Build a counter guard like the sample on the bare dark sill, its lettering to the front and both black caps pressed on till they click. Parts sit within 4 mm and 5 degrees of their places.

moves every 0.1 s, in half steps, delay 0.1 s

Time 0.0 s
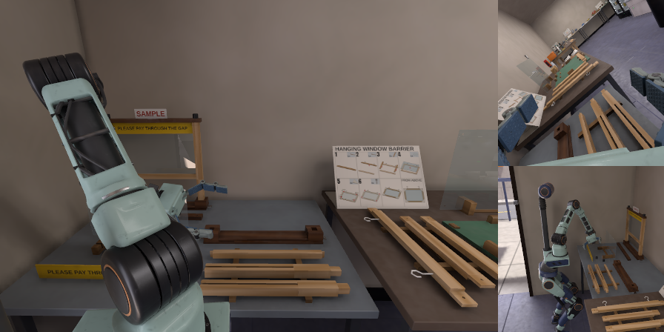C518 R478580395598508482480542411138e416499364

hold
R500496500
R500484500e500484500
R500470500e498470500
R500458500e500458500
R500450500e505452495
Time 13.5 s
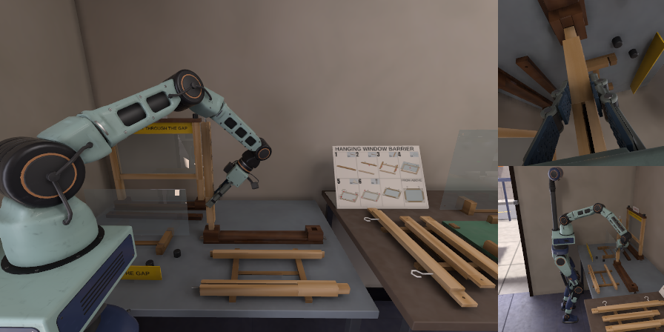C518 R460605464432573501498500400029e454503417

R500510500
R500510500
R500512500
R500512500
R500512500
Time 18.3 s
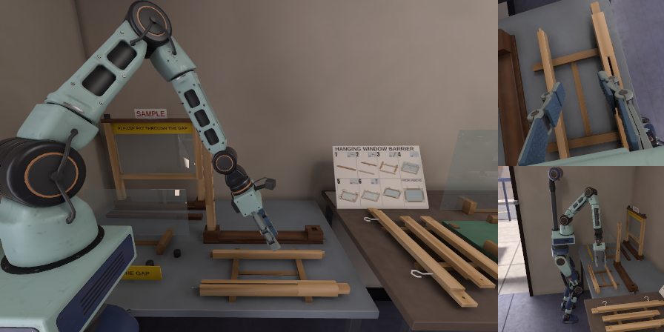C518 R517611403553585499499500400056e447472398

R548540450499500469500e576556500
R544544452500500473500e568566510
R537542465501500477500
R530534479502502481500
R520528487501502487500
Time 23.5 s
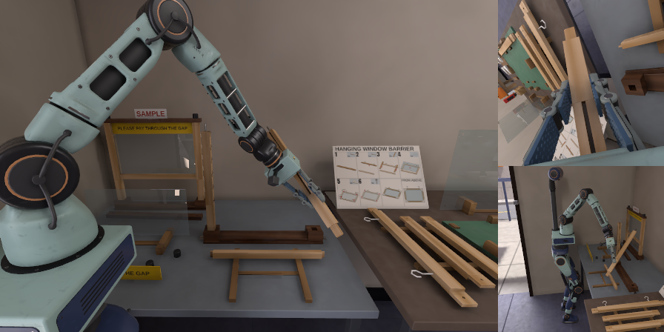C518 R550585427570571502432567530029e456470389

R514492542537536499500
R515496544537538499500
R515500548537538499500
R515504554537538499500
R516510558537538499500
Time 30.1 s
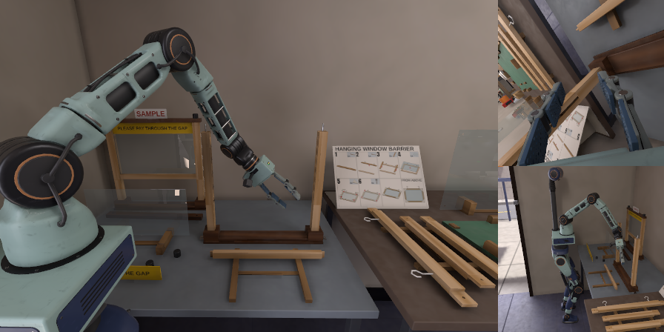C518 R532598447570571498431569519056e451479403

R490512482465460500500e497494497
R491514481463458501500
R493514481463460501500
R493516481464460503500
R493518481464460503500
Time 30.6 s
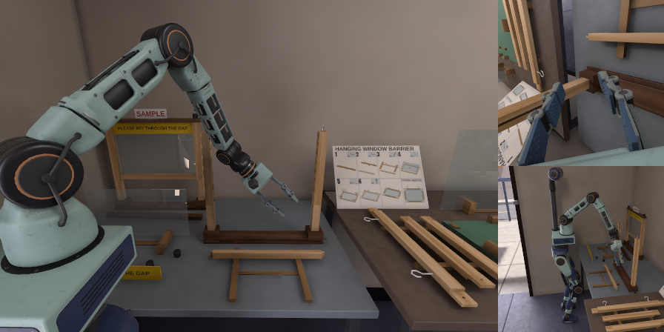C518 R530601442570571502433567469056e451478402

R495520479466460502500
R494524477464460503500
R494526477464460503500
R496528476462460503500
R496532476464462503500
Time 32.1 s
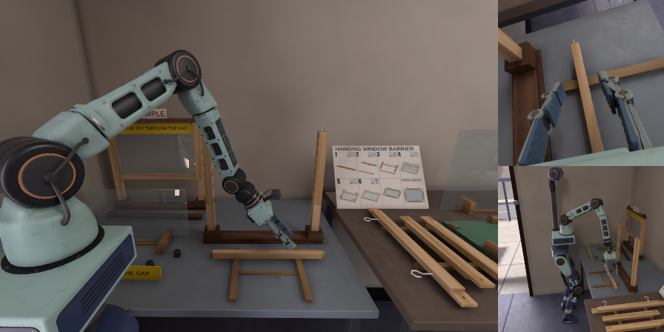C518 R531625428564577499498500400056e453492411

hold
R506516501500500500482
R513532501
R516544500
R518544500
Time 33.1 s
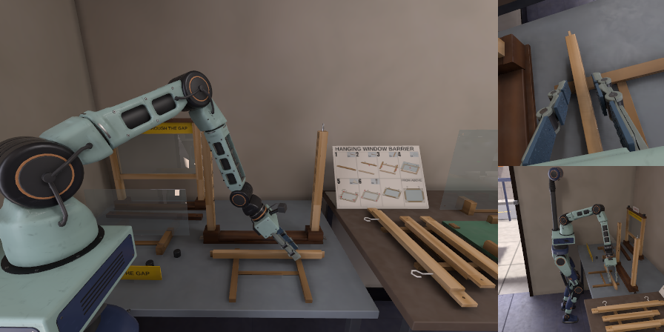C518 R536638428564577499497501400038e460504413

hold
hold
hold
R500500500500500500462
hold
hold
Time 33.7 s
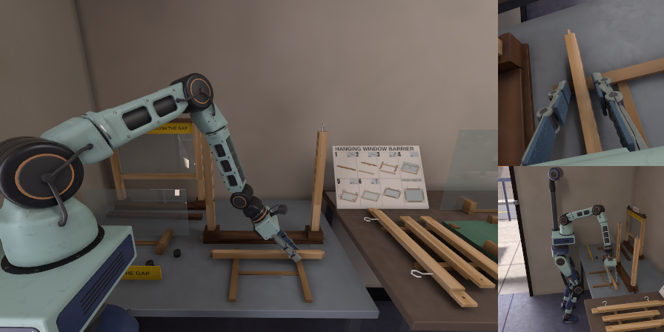C518 R536639428564577499498500400033e460504413

hold
hold
hold
R500492500
R500476500
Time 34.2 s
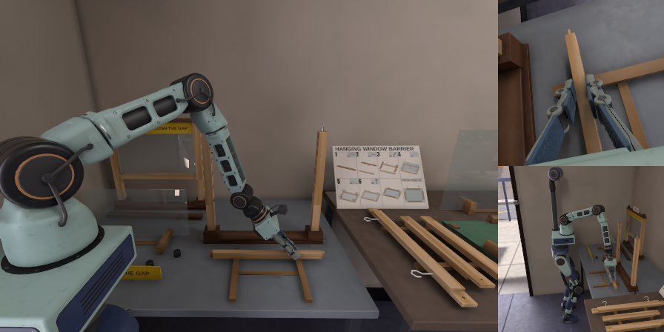C518 R536638428564577499498500400017e460504413

R500456500
R500438500500500500500
R500418502500500498500e472436484
R500396502497500497500e460426481
R501384504497500495500e453422476
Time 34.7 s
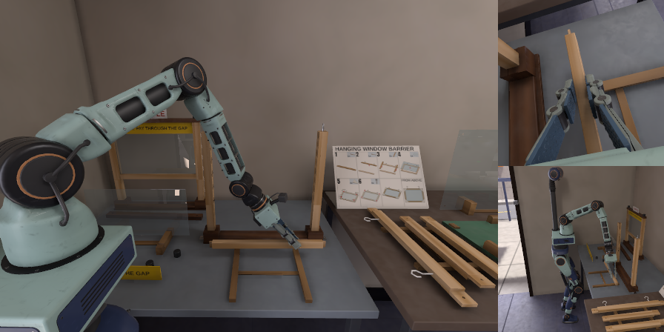C518 R536622428565576499498500400017e453489409

R502380508499500494500e456422469
R502378510499502494500e463424457
R502378510497502495500e471428449
R501380512497500495500e476436444
R501380514e477440440
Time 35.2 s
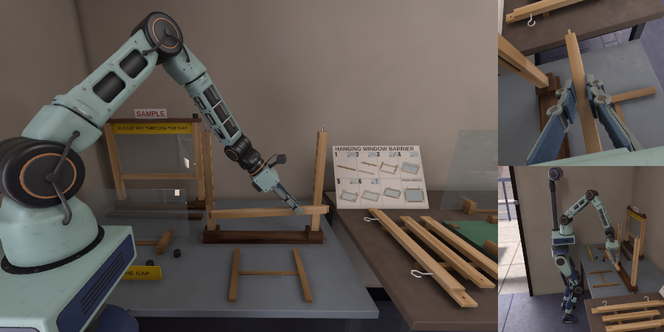C518 R537590431569573498498499400017e444469397

R501378514499500496500e477446440
R502380516e478454443
R500380518497500497500e480462449
R499380521
R497382523
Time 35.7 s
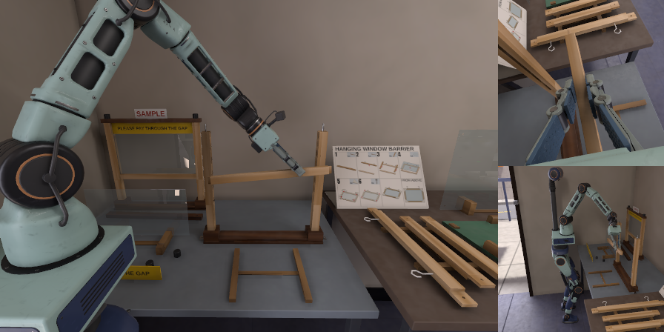C518 R536557436571571498499498400017e438457382

R497384530500500502500
R497386538
R498390550501500504500
R495408565501500506500
R495436575502500508500
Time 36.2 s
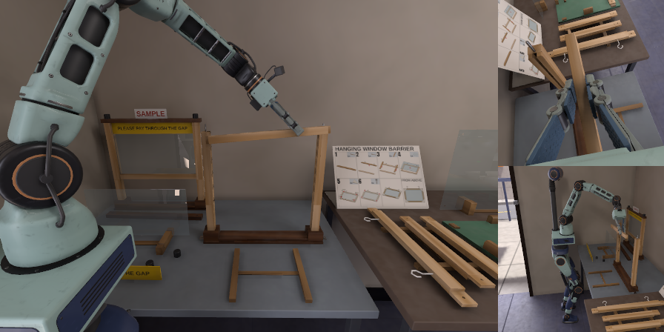C518 R535526446569573498499498400017e436455380

R495462575502500508500
R495488559503500505500
R497502540503500503500
R500512525
R501514514
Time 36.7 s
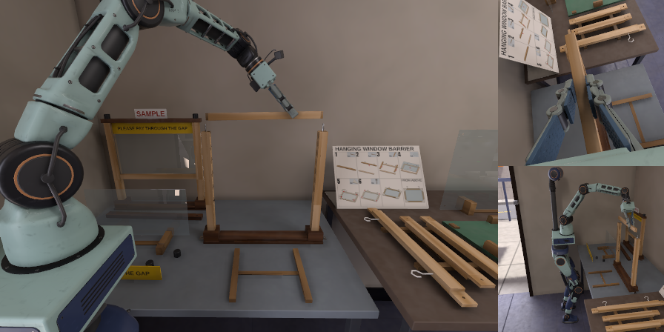C518 R534520462564577499499500400017e441462389

R501508506
hold
R500498498500500502500
hold
hold
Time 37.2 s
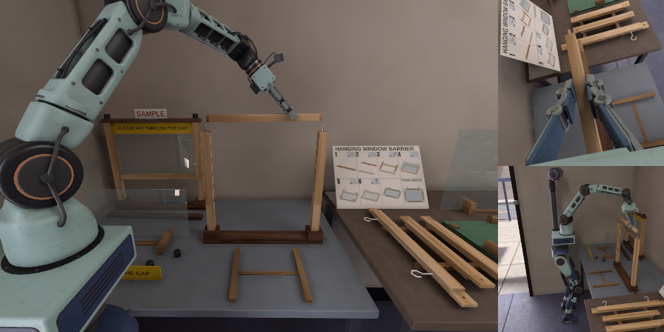C518 R534522463564577500499500400017e442462389

R500502500
R502506500500500502500
R501510498501500504500
R501512498
R500512500
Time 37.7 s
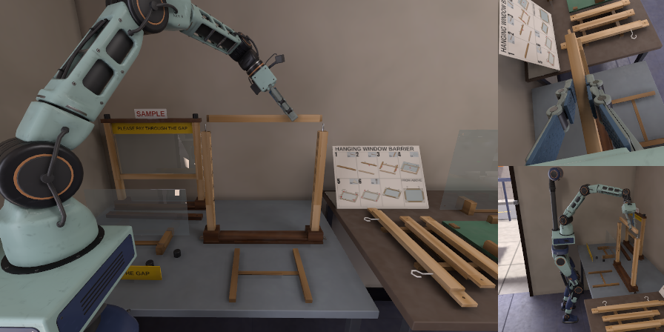C518 R534523463563578500499500400017e442463389

R498512500500500502500
R498512500
R500512500500500502500
R500510500
R500510500501500504500
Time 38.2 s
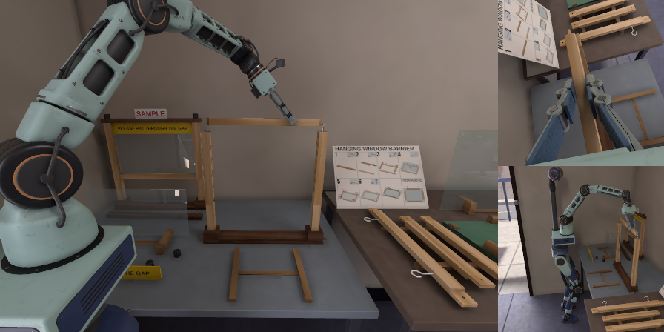C518 R534527463562578500499501400017e443463390

R500512500
R500512500
R498510500
R498508499
R500508498
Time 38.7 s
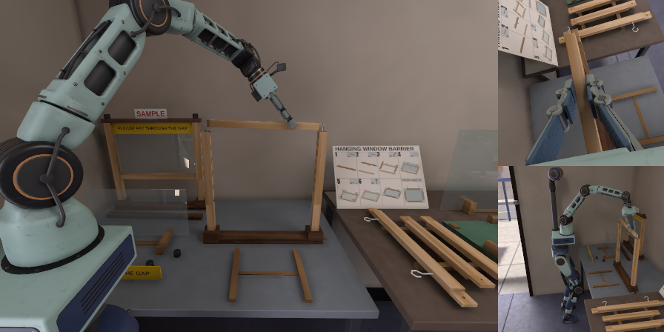C518 R534529463561579500499501400017e443463390

R502508500
R502510501
R504510501
R504510499
R501510498
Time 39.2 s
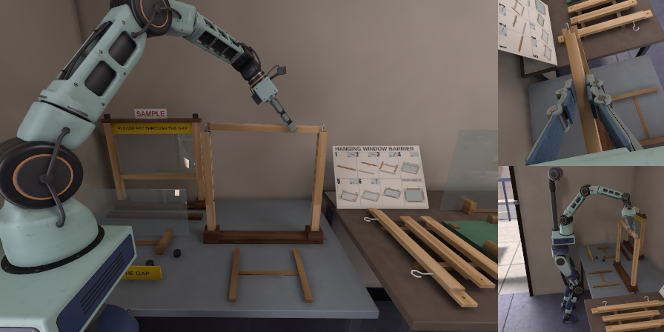C518 R535532463561579500499501400017e444464390

R500510498
R498510500
R496510501500498498500
hold
hold
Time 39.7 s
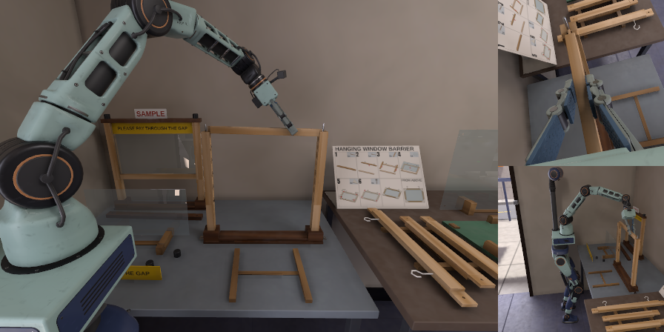C518 R534535463562579500500501400017e443464390

R500500500
hold
R500502500
R500518498500502498500
R498540499
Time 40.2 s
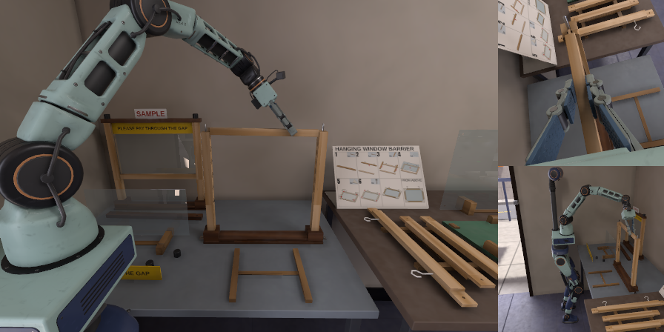C518 R534535463562578500499501400017e443464391

R499564502500500498500
R500576500
R500584500
R500582500
R500582498
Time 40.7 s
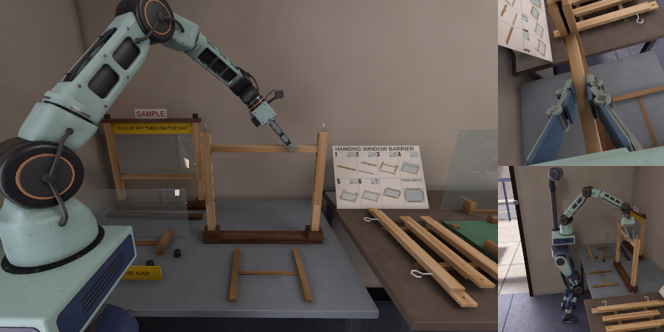C518 R534554463563577500499501400017e444468396

R500582498
R498584500
R500584500
R500582500e515536527
R500582498e515538527
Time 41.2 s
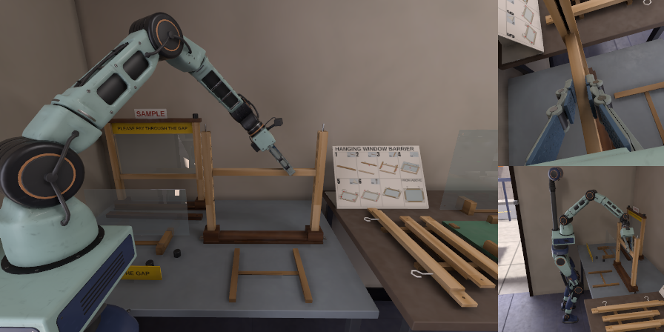C518 R535577462563577499498500400017e447477404

R500582498e511540530
R500580500500500500500e507542531
R500570500
R500558498
R498538500
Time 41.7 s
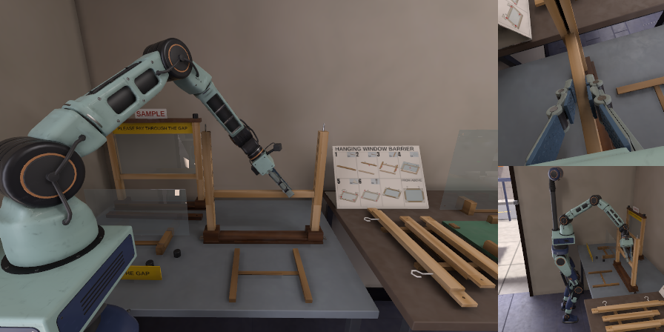C518 R535598462564577499498500400017e448487411

R500522500
R500508500
hold
hold
hold
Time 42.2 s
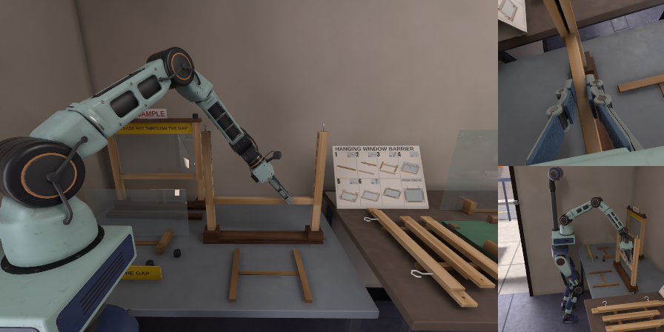C518 R535602462564577499498500400017e449489412

R500500500498500500539
hold
R500498500
R500494500
R500484500
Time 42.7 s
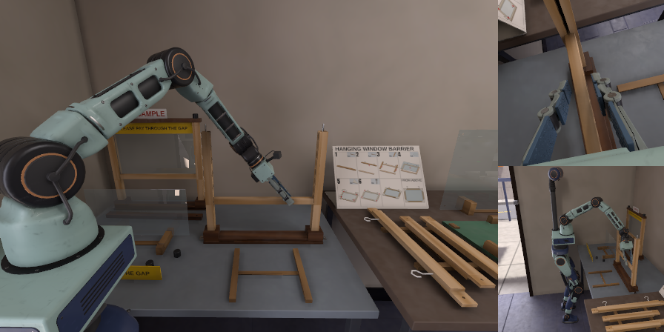C518 R534602462564577499498500400050e449489412

R500472500
R500452498
R494434493
R479428480502500500500
R461426466501498498500
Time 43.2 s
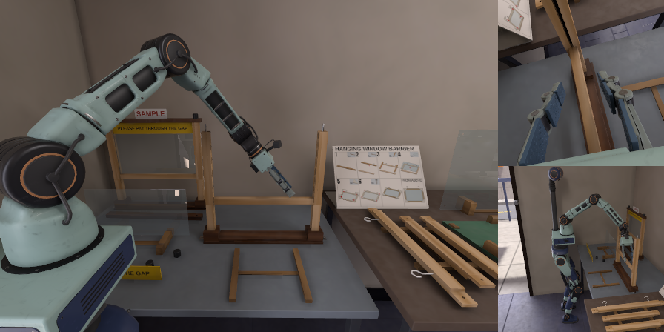C518 R533588460564577499499500400056e446479406

R441430450501496496500
R424440442499494496500
R410450441499494496500
R403458445499496496500
R396466453499496496500
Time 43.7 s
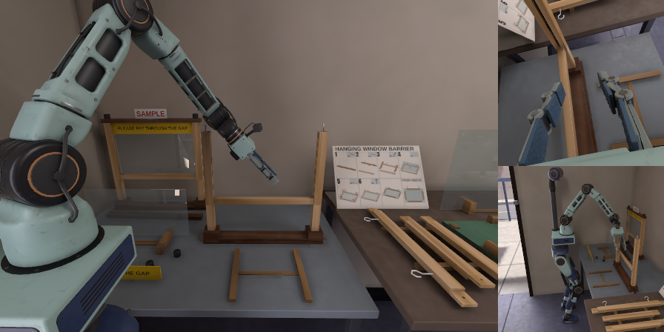C518 R512572446567574504504501400056e428459392

R392472462499498496500
R391478473497498497500
R385482484497498497500
R383488493
R381492500498500499500
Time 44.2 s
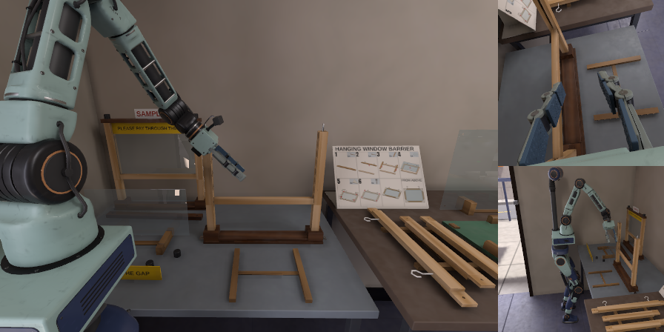C518 R482566438569572506507501400056e414450379

R381494508498500499500
R382498514
R381502518498502499500
R382504522
R383508528
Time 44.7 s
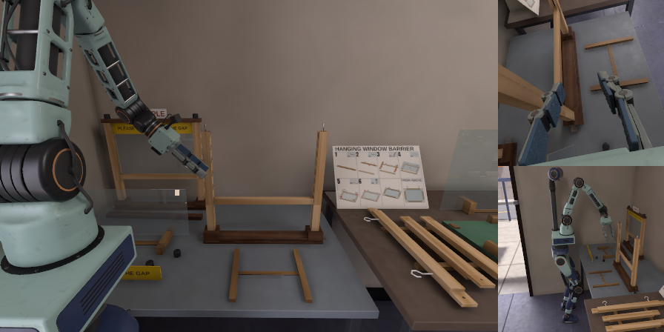C518 R450566441570571504507499400056e405450380

R384512530498502500500
R383514534498504500500
R385518536
R388522539498504500500
R390524541
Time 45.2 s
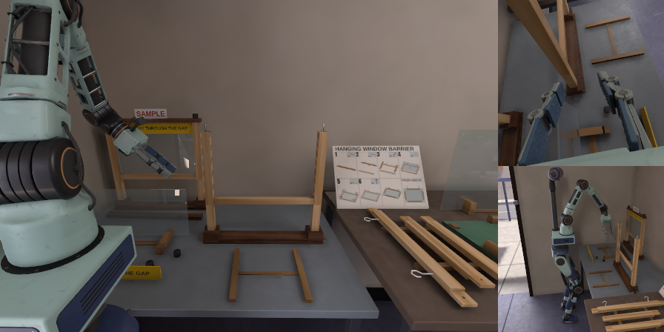C518 R419570450571571501504498400056e395458392

R393526542498504500500
R395530542500504500500e456556558
R398536545500504500500
R404538545498504500500
R419536540499504502500
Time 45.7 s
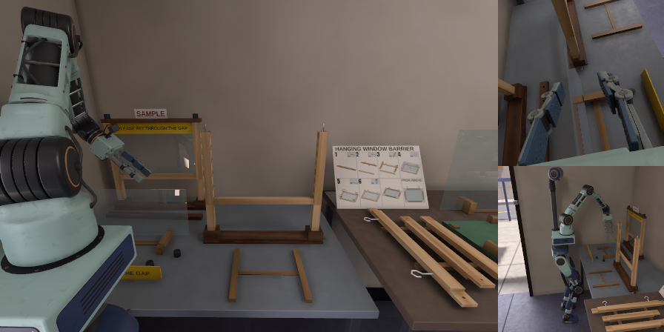C518 R391578461571570497500496400056e382474407

R438534533500502502500
R464528521
R480524513
R494514508
hold
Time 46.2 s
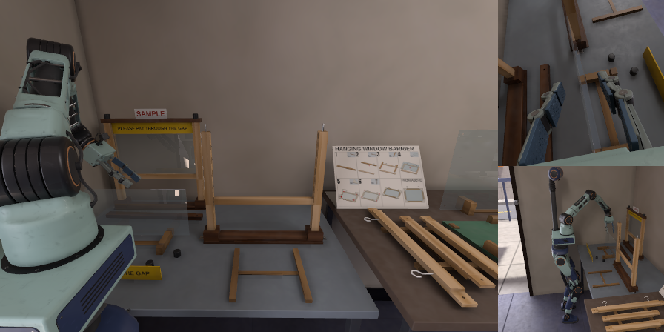C518 R381585466571571496499495400056e375484413

hold
hold
R506514501500500500468
R515528501
R521538501500500502500
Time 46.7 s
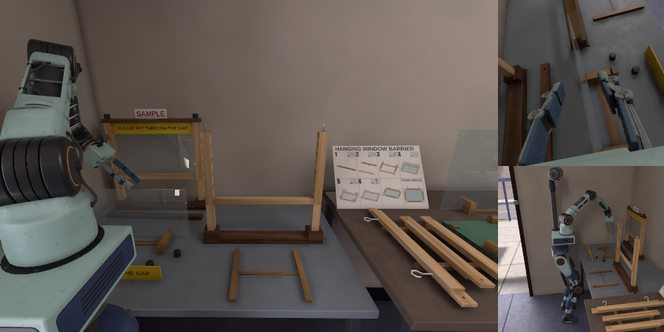C518 R383588466570571496499496400048e376485413

R520538499
R518534500
R513528501
R510518500
R506512499
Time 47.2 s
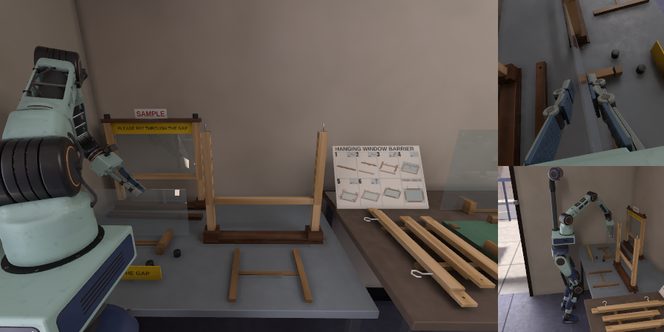C518 R387596467570571496499496400024e377488416

R504506499
hold
R500500500
hold
R500500500500500500476
R500500500
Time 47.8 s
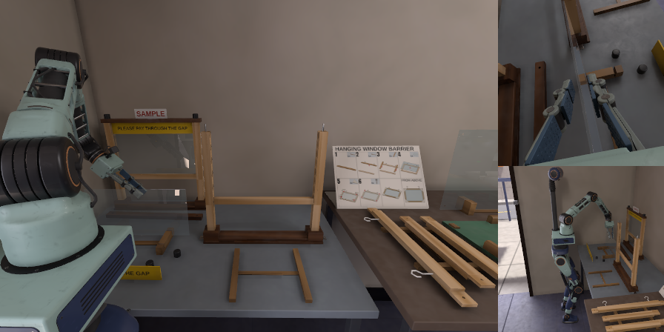C518 R387597466570572496499496400022e377488416

hold
hold
hold
hold
R500498500
R500484500500500500500
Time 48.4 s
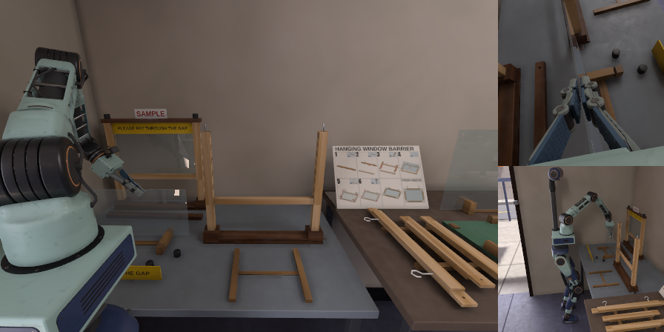C518 R387597466570572496499496400003e377488416

R500468500
R500450500
R500440500
R507440503
R518446506
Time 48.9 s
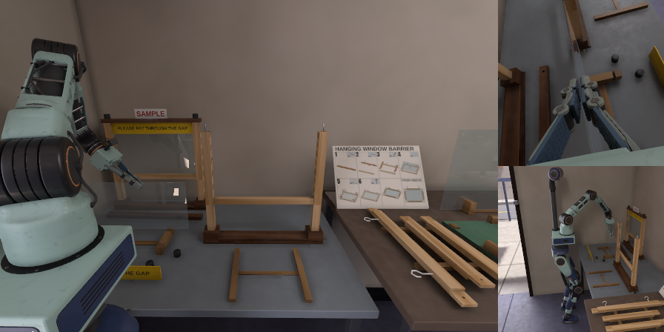C518 R388586467570572496499496400003e379481412

R536434512
R551416517
R562404520502498501500
R567402523504496501500
R569402523504496501500
